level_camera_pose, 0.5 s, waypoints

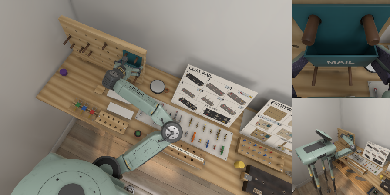R -34 846 572, 33 59 74, 91 1 -42, 120. Base. Camera 1100, 6 92 40, 100 -7 0
R492712393533559574591501458120 B500500500

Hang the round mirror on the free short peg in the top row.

R489705379540564566585502448120
